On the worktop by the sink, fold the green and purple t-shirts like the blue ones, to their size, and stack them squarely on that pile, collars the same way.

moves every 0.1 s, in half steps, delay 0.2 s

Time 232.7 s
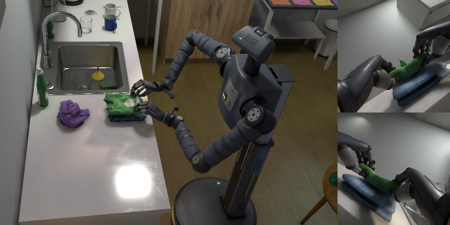C542 R491845658425542449465409476004t516537624i521556626m503556626r487549622l472551609e568793736 L496844632412542521541591490003t516462624i522443626m504445626r487451622l472449609e574838543

R504502500 L504504500499500498500e496496497
R509506500503500496500 L509506500498500496500
R511508499504498494500 L511506499497500495500
R512508501504498494500 L512508501499500494500
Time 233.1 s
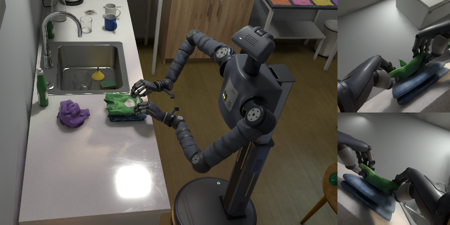C542 R491845658426543449464410476004t516537624i521556626m503556626r487549622l472551609e568793737 L496845632412544521542590490003t516462624i522443626m504445626r487451622l472449609e574838543

R512506501505500496500 L512508501499500494500
R512508501505500496500 L512508501499502494500
R509506500503500496500 L509506500499502494500
R506504499503500496500 L506504499
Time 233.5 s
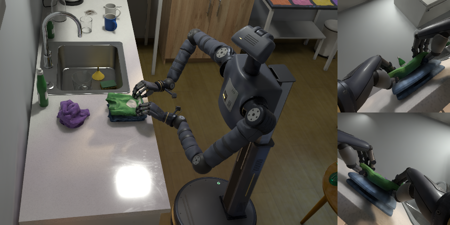C542 R494847658428548450461412473004t516537624i521556626m503556626r487549622l472551609e569792737 L499847632415548520546588489003t516462624i522443626m504445626r487451622l472449609e574838542

R504504500 L504502500499500498500
hold
hold
hold
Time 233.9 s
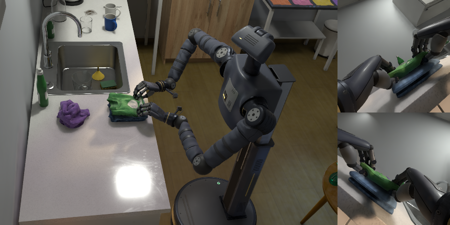C542 R495848659429550451459413471004t516537624i521556626m503556626r487549622l472551609e570791738 L500848632416550521549587488003t516462624i522443626m504445626r487451622l472449609e575839542

R500498500t501520492i499487495m501493497l500501500 L500498500t501480492i499513495m501507496
R500494500t500512496i499493497m501497498r500504500l500505500 L500496500t500489496i499507497m500503498r500496500l500496500
Rt499498499i499503499m500505499r500512500l500510500 L500494500t499502499i499497499m500495499r500489500l500490500
R499494498t499497501i500504500m500504500l500510500 L500494500t499504500m500496499r500489500
R499494498t499489501i500510500m500510500r500513500l500512500 L499494498t499512501i500491500m500490500r500487500l500488500
R500494500t499492501i500507500m500505500r500505500l500507500 L499494498t499509501i500494500m500494500r500494500l500493500
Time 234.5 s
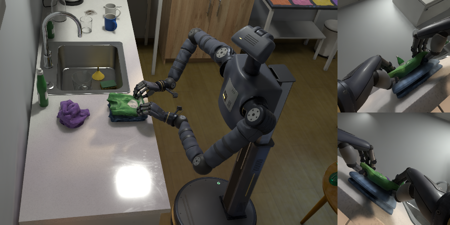C542 R495847659429550451459413471005t516537624i521556626m504557626r487552622l472554609e570791738 L500848633416550521549587488004t516462624i521442626m504443626r487449622l472447609e575839542

R500494500t500490500i500509500m500508500r500508500l500509500 L499494498t500511500i500491500m500492500r500491500l500491500
R500494500t500496500i500502500m500501500r500502500l500503500 L500496500t500504500i500497500m500498500r500497500l501495500
R498494501t500491499i500506500m500506500r500507500l500508500 L500496500t500509500i500494500m500494500r500493500l501492500
R498494501t500494499i500502500m500503500r500503500l500504500 L500494500i500497500m500496500
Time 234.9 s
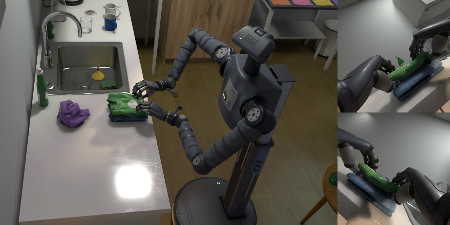C542 R495846658429550451459413471024t515528625i521567625m504566625r487566622l472567609e571790738 L500846632416550521549587488024t515473624i521433625m504434625r487434622l472433609e575838541

R500494500t500491499i500505500m500506500r500506500l500506500 L500494500t500509500i500495500m500494500r500494500l500494500
Rt500493500 L500496500m500497500l500497500
R499498498t500494500 Lt500505500
R499498498i500501500 L500498500
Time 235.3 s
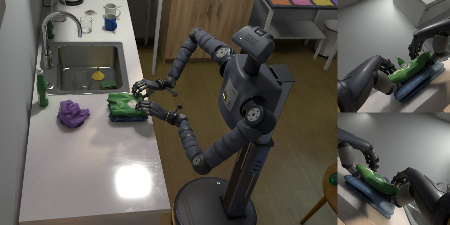C542 R494845659429550451459413471037t515520624i521571625m504572625r487572622l472574609e571790739 L500845632416550521549587488038t515481624i521428625m504428625r487427622l473425609e575838541

Rt500498501 Lt500502500
Rt500499501 Lt500501500
Rt500500501 Lt500499500
Rt500501500
R503500501t500501500 L502500499t500498500
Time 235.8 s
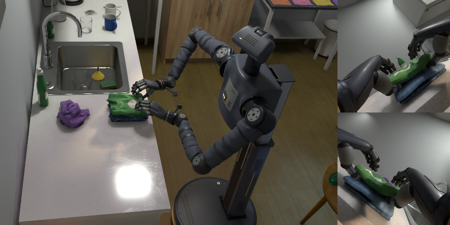C542 R494845658429550451459413471043t515516624i521574625m504574625r487574622l472576609e571790739 L499845633416550521549587488043t515484624i521426625m504426625r487425622l473424609e574838541

R505500502t500502500 L506500499
R511500504i500501500r500501500l500501500 L511500499m500499500l500499500
R516500506 L515500499t500499500
R521500507m500501500 L521500498500498500500i500499500r500499500
R526500512 L526498498
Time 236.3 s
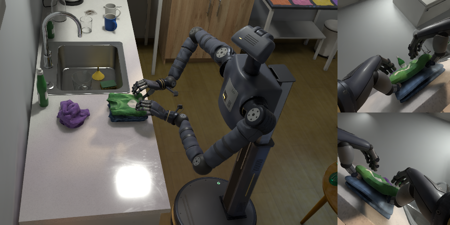C542 R495845659429550451459413471041t515518624i521574625m504574625r487574622l472576609e572789739 L500845632416550521549587488041t515482624i521426625m504426625r487425622l473424609e575839541

R528500513 L529498499e506504495
R529498510 L530500499
R529498510500502500500 L530498499
R528496513 L530496499
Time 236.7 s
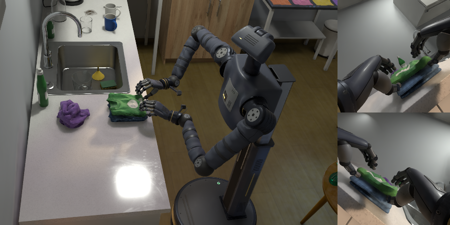C542 R501845661429550451459413471042t515519624i521575625m504575625r487575622l472577609e575787740 L506845632416550520549587488041t515481624i521425625m504425625r487424622l473423609e577840540

R528492513501500497500 L530492499499500498500
R526490512 L530490499
R525490510501500497500 L528490498501500497500
R522490509501500497500 L525490497500500496500
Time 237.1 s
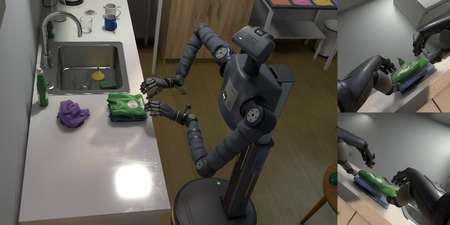C542 R507844664429551452458414471042t515519624i521575625m504575625r487575622l472577609e578784742 L512844632416551520549586488041t515481624i521425625m504425625r487424622l473423609e579842539

R520490508 L521490498e500498496
R514492506502500499500 L515492499499500498500e497498499
R509494505502500499500 L509494500
hold
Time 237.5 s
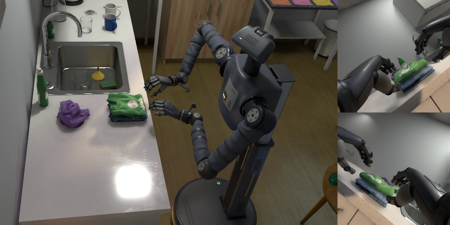C542 R511842666429552452457415471042t515519624i521575625m504575625r487575622l472577609e582780744 L518842631417553520551585488041t515481624i521425625m504425625r487424622l473423609e581842538

hold
R500500500 L500500500
hold
R500496500501500497500 L502496499499500498500
R498486501504500494500 L501486497499500494500
R496470500505500491500 L499472494497500490500
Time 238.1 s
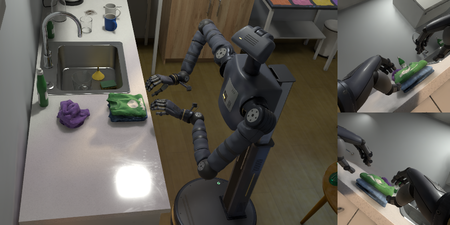C542 R513841666430553452456415470042t515519624i521575625m504575625r487575622l472577609e583779744 L519841631417553520551585488041t515481624i521425625m504425625r487424622l473423609e581843538

R493454499509502487500 L497458490497500484500
R487444500512502483500 L497448484495502480500e476480496
R479436499515502480500e552462506 L495440476494502474500e468474493
R474442497515504477500 L493442472493502472500e466470494
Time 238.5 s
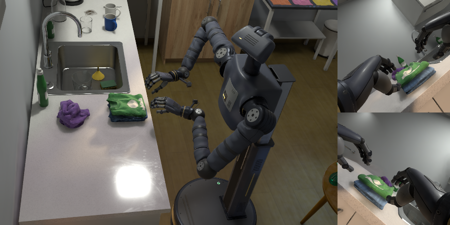C542 R512835667433560455450420467042t515519624i521575625m504575625r487575622l472577609e588773745 L519836630422559519558580486041t515481624i521425625m504425625r487424622l473423609e580841538

R473458495515504477500 L493454472494502474500e470472493
R472478493514504478500 L492466470493502477500
R470490493512504479500 L490476469494502478500
R469496491511504481500 L490482469495504480500
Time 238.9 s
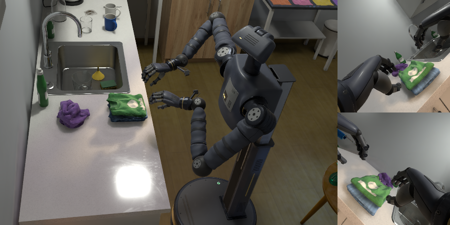C542 R507824667443574464438433460042t515519624i521575625m504575625r487575622l472577609e596767746 L518825625435574517572567482041t515481624i521425625m504425625r487424622l473423609e573835536

R469498491510504484500 L489486468496504482500
R466498490510502484500 L488486466495504485500
R463498489510504484500 L486486467495504485500
R460498486510504484500 L485488465495504485500
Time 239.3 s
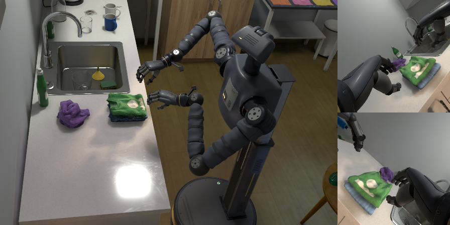C542 R502823665453583471429444457042t515519624i521575625m504575625r487575622l472577609e590766745 L517821619446583515579556478041t515481624i521425625m504425625r487424622l473423609e569831533

R454498489510506484500 L484490463495504485500
R448498490510506484500e460620486 L480488459494504483500
R444500485509504482500 L476490451496506482500
R435504481512502479500 L472490442495508480500
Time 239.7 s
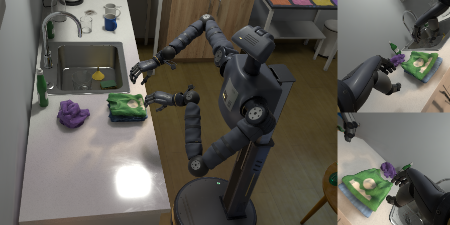C542 R493824663464591480421458456042t515519624i521575625m504575625r487575622l472577609e581774743 L514818611457589513585545473041t515481624i521425625m504425625r487424622l473423609e567826528

R417504471514502478500 L466490430492508479500
R413506467513504476500 L462490423492510479500e501458446
R418506469512506479500 L467494427493510481500
R432504475512506483500 L474496442495508485500
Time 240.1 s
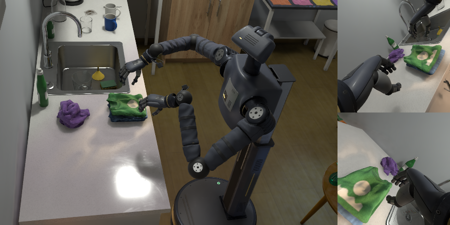C542 R479824660478597488414475455042t515519624i521575625m504575625r487575622l472577609e565802732 L509816599471595510589531466041t515481624i521425625m504425625r487424622l473423609e566820519

R450502484507504488500 L482498458495506489500
R468502493505502493500 L490498474
R486502498 L496498491499502498500
L499500498
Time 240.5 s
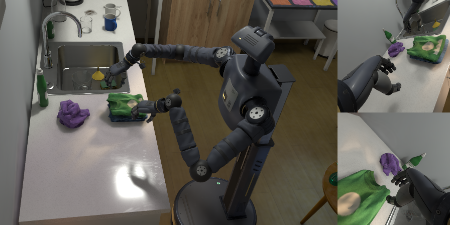C542 R464826654492600495410491457042t515519624i521575625m504575625r487575622l472577609e547807716 L503816585483598508590518460041t515481624i521425625m504425625r487424622l473423609e567814511

hold
hold
hold
B501500500
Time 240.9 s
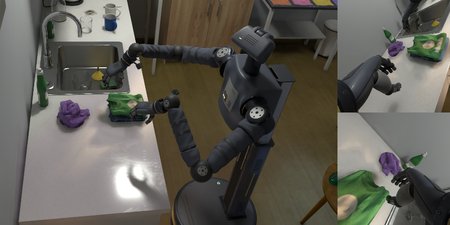C542 R462826654493600497410492457042t515519624i521575625m504575625r487575622l472577609e546807714 L502816584484598507589517459041t515481624i521425625m504425625r487424622l473423609e567813510

B509500500
B524500500
B539500502
B549500504
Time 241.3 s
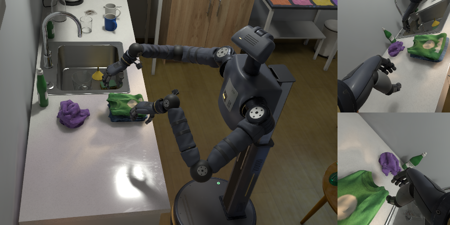C542 R462825654492600497410492457042t515519624i521575625m504575625r487575622l472577609e545807715 L502815584484598507589518458041t515481624i521425625m504425625r487424622l473423609e565813510

B553501504
B550501504
B540501502
B525501500
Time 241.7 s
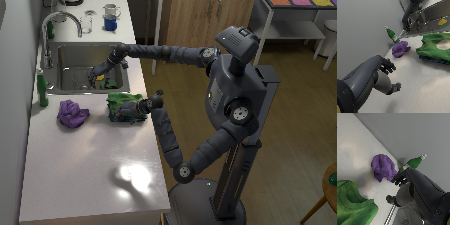C542 R442826651493600497410492457042t515519624i521575625m504575625r487575622l472577609e526807711 L481816580484598507589517458041t515481624i521425625m504425625r487424622l473423609e547813507

hold
hold
hold
hold
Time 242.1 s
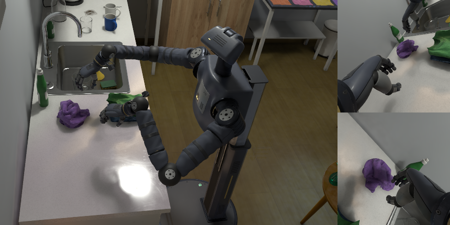C542 R429827647493600497410492457042t515519624i521575625m504575625r487575622l472577609e513807708 L469816576485599508590517459041t515481624i521425625m504425625r487424622l473423609e536813504

hold
hold
hold
hold
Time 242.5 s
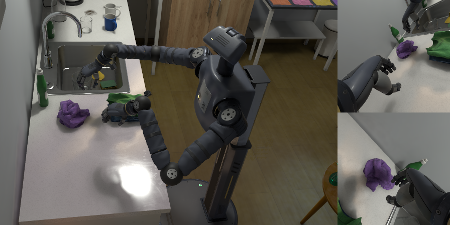C542 R431826647492600497410492457042t515519624i521575625m504575625r487575622l472577609e514807708 L471815577484598507589518459041t515481624i521425625m504425625r487424622l473423609e536813504

hold
hold
L492504506501500502500 B500500500
L487508515503498505500
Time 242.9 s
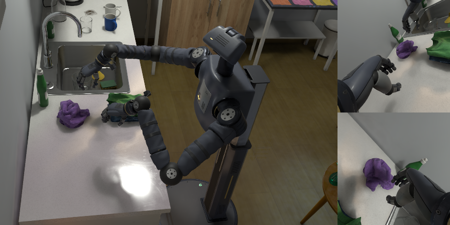C542 R431826648493600497410492457042t515519624i521575625m504575625r487575622l472577609e514807708 L471815577484598507589518459041t515481624i521425625m504425625r487424622l473423609e536813504

L483512524505498511500
L476516529506498513500
L470522535505496515500
L465526542507496519500
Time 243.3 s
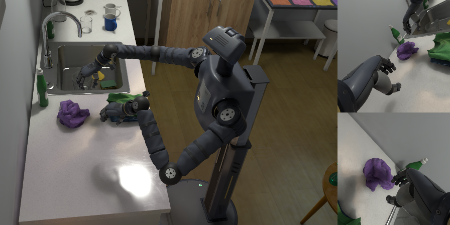C542 R431826648493600497410492457042t515519624i521575625m504575625r487575622l472577609e514807708 L468817580480598509589522460041t515481624i521425625m504425625r487424622l473423609e535815506

L463528543508496521500
L465530542509496518500
L466530543509496518500
L465532542507496519500
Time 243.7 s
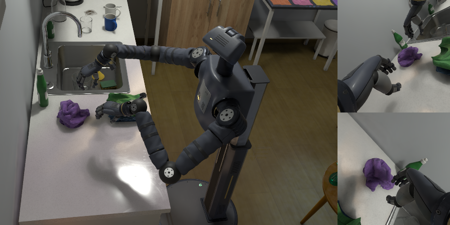C542 R431826647493600497410492457042t515519624i521575625m504575625r487575622l472577609e514807708 L461821588470594513587533463041t515481624i521425625m504425625r487424622l473423609e536821512

L465534542506498517500
L466534541506498517500
L466534541506496517500
L466536541506496517500
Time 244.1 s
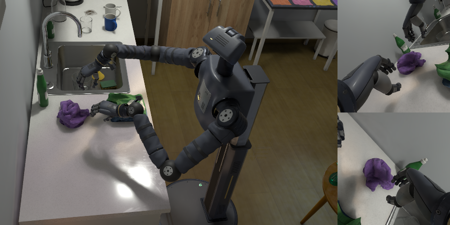C542 R431826648493600497410492457042t515519624i521575625m504575625r487575622l472577609e514807708 L452829598456588517582547468041t515481624i521425625m504425625r487424622l473423609e537828520

L466538541506498517500
L467538538506498517500
L471534532507498514500
L476530527505498511500
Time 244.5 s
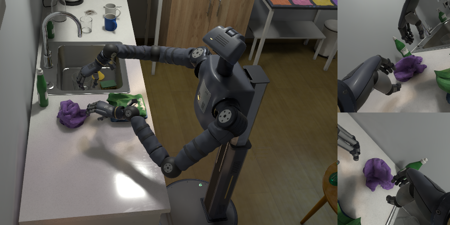C542 R431826648493600497410492457042t515519624i521575625m504575625r487575622l472577609e514807708 L444836607445581520576558472041t515481624i521425625m504425625r487424622l473423609e539834531

L483522520503498510500e506510530
L489516514
L495508507502500504500
hold
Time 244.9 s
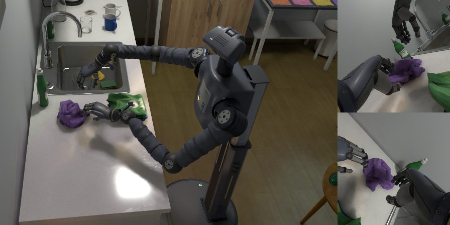C542 R431826648493600497410492457042t515519624i521575625m504575625r487575622l472577609e514807708 L439843613438575522571566475041t515481624i521425625m504425625r487424622l473423609e541838540

hold
L500500500
hold
hold
L499502498499500498500
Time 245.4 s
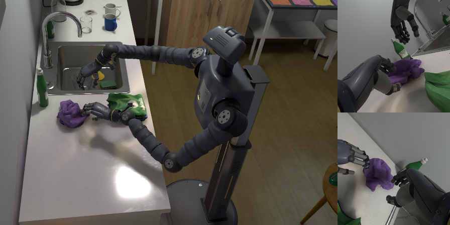C542 R431826648493600497410492457042t515519624i521575625m504575625r487575622l472577609e514807708 L438844614437574523570567475041t515481624i521425625m504425625r487424622l473423609e541838541

L497506499498498496500
L493512499498498496500
L488514499498498496500
L485516501499498494500
L485516501498498492500e480482501
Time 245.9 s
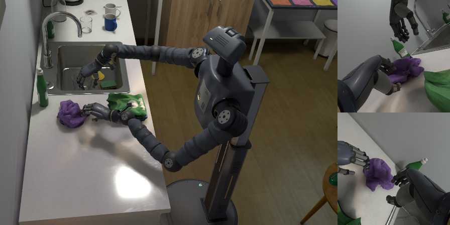C542 R431826647493600497410492457042t515519624i521575625m504575625r487575622l472577609e514807708 L437845614438576521571566475041t515481624i521425625m504425625r487424622l473423609e541838542

L482518500496498493500e477478498
L481518498496496493500e479478502
L481516502498496492500e479480508
L481514502499498494500e479478508
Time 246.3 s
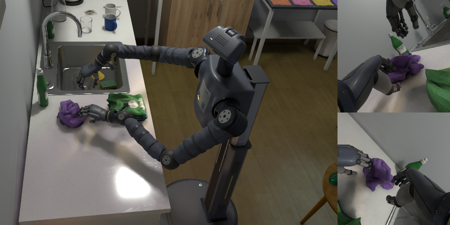C542 R431826648493600497410492457042t515519624i521575625m504575625r487575622l472577609e514807708 L434849614441579519575562475041t515481624i521425625m504425625r487424622l473423609e537834542

L482512504497498495500e481478507
L484508503498498496500e482480509
L488506503498498496500e485484505
L490504503e488486503
